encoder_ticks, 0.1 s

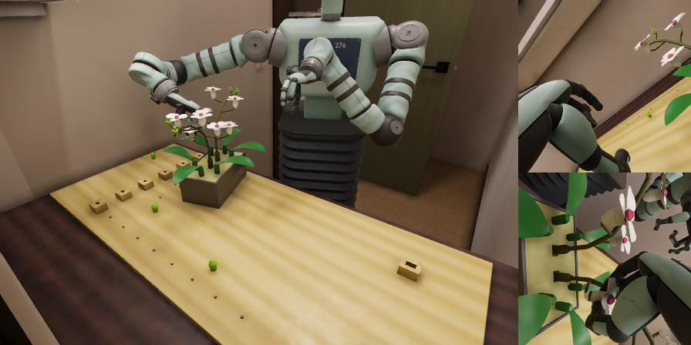R joints 17 74 -2 103 143 -91 -76, 431 -346 191, 48 18 -86, -35 94 0, 5, tips 15 25 91, 16 48 92, 6 37 54. L joints 50 -1 -51 126 35 -134 97, 384 -100 257, 44 -20 -88, -84 24 -48, 39, tips 13 -4 96, 13 -75 97, 5 -36 62. Torso joints 274. Base. Camera 1093 -34 474, -85 -17 -49, -19 98 -3
2242,2888,2028,3223,3673,1008,1185,5,15,25,91,16,48,92,6,37,54,2617,2031,1473,3485,2444,527,3153,39,13,-4,96,13,-75,97,5,-36,62,274,0,0,2048

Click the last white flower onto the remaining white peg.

2233,2886,2035,3225,3669,1012,1178,0,15,32,88,17,40,88,6,37,54,2617,2031,1473,3485,2444,527,3153,39,13,-5,96,13,-74,97,5,-36,62,274,0,0,2048
